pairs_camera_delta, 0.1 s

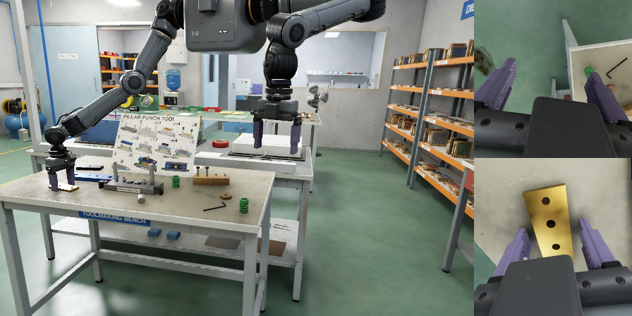R -714 112 1237, -3 97 26, 34 -23 91, 66. L 103 -32 804, -3 96 26, -85 -16 50, 94. Base. Camera 463, 2 -96 -26

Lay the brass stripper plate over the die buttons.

R: position x=+1 y=+0 z=+0 grip=-40 | L: position x=+0 y=+0 z=+0 | base forward=+0 left=+0 turn_left=+0.0
